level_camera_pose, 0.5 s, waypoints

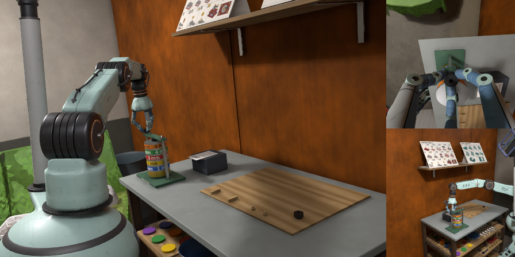R -245 287 1554, 0 100 6, 100 0 -5, 20, tips 0 -17 145, 17 8 146, -16 11 145. Base. Camera 498, -2 19 98, 99 12 0
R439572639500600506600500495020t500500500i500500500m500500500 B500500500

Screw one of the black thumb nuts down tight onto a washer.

R439572639500600506595502467006t500514493i476494485m514486490
